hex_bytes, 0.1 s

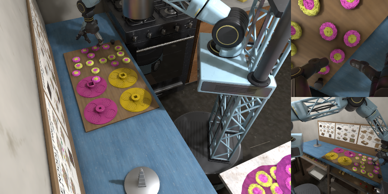R -367 894 1295, -2 100 1, -84 -2 54, 56, tips 0 -41 164, 30 125 157, 0 39 166, -30 123 158. Base. Camera 947, -1 75 66, 100 1 0

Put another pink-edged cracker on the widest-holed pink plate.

7FA7F6815800800800A28800800800800800800800800800800800800800800800
